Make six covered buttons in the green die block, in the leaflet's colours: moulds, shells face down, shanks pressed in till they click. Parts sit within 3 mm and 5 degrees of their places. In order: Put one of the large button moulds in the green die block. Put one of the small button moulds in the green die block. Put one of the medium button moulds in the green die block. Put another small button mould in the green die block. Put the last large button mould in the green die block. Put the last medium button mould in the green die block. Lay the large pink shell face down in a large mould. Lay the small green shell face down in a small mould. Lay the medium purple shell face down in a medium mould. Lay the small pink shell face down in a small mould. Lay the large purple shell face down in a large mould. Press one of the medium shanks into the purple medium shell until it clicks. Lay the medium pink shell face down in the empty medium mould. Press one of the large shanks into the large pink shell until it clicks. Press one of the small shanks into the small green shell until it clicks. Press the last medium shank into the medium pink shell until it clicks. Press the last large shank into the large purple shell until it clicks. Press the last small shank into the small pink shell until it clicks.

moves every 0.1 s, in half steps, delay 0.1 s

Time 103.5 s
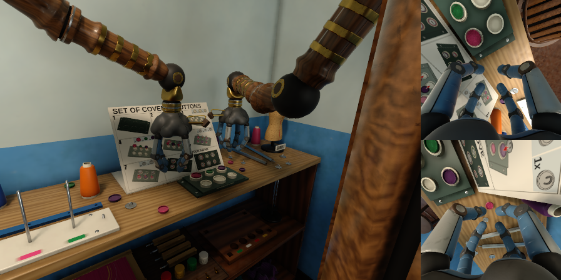C516 R527573486500600500542499591036t500472679i528500679m500528679r472500679e553506384 L469570421500600501579500439049t500534679i534500679m500466679r466500679e405454352

L424494437498524500500e453464444
L424494439498524502500e455460444
R502498500 L422496441500526500500e461462445
L419500447498526500500e466462448
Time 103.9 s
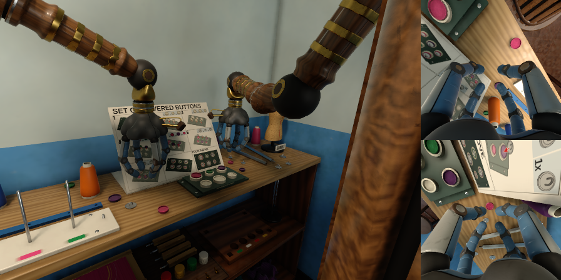C516 R527573486500600500542500591036t500472679i528500679m500528679r472500679e553506384 L452569407500600501566500425049t500534679i534500679m500466679r466500679e393446337

L417506458498528500500e474466461
L423516483498530500500
L435522510500528500500
L464514514500516500500
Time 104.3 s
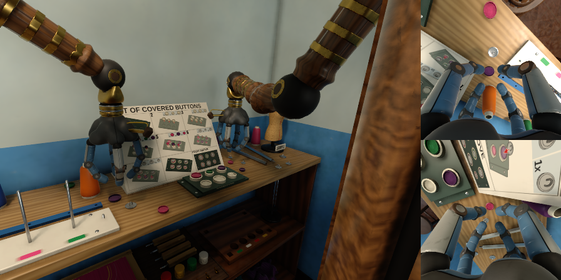C516 R527573486500600500542500591036t500472679i528500679m500528679r472500679e553506384 L433571398500600500547500412049t500534679i534500679m500466679r466500679e387438328

L491502505
L502496500500500502500
L504496497
hold
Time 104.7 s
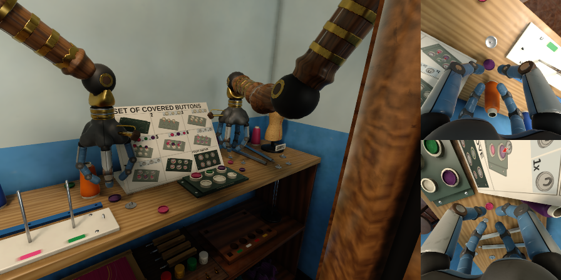C516 R527573486500600500542500591036t500472679i528500679m500528679r472500679e553506384 L428573400500600500541500409049t500534679i534500679m500466679r466500679e387437329

hold
R502500500 L504500501
L506500501
R504500499
